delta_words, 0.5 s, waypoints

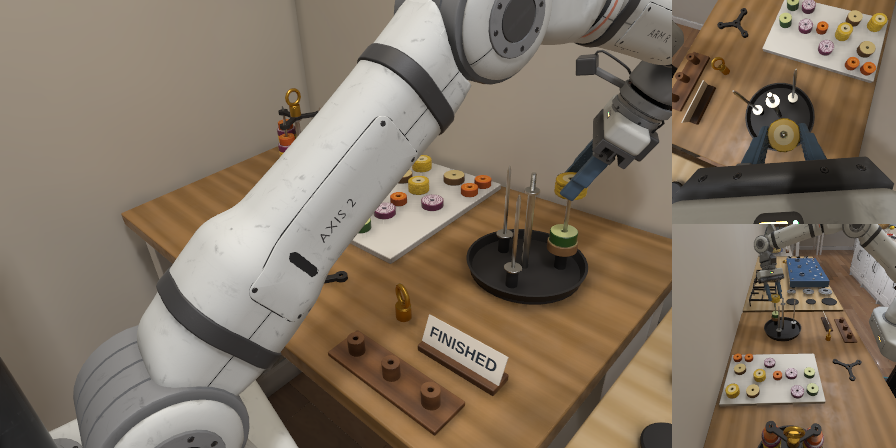R 303 372 662, -46 87 20, 39 0 92, 41. Base. Camera 1393, -6 52 85, 99 11 0

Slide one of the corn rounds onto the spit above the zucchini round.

R left 1 down 61 close 4 B501500500
